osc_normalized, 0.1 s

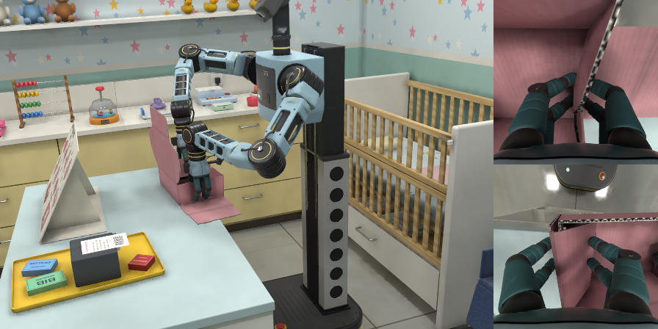R 394 -118 873, -1 12 -99, -12 99 12, 45, tips 19 -36 131, 19 25 131, -19 25 131, -19 -36 131. L 399 91 836, 0 0 -100, -12 99 0, 0, tips 17 7 129, 19 -4 130, -19 -4 130, -19 8 130. Base. Camera 701 1657 1481, -27 -91 -32, -95 31 -5

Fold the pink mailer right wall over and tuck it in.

[-0.002, -0.010, -0.017, -0.033, -0.003, -0.006, 0.44, 0.000, 0.016, -0.001, 0.000, -0.009, -0.001, 0.000, -0.015, -0.001, 0.000, 0.010, -0.004, 0.000, 0.000, 0.000, 0.000, 0.000, 0.000, 1.00, 0.000, 0.000, 0.000, 0.000, 0.000, 0.000, 0.000, 0.000, 0.000, 0.000, 0.000, 0.000, 0.000, 0.000, 0.000]
